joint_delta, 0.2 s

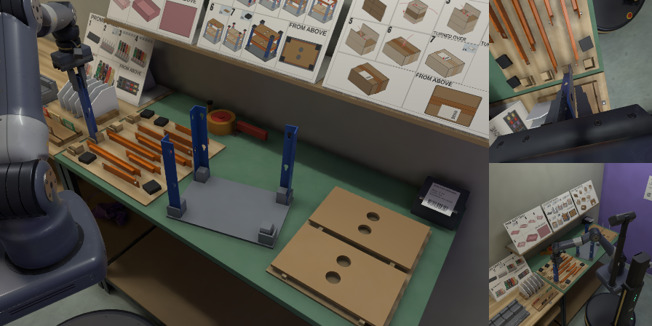R joints -66 47 56 0 76 135, 291 521 232, 0 0 -100, -93 -36 0, 20. Torso joints 541. Base. Camera 120 -721 817, 43 66 -62, 85 -53 2

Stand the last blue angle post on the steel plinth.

R500501508500490500500 B500500500
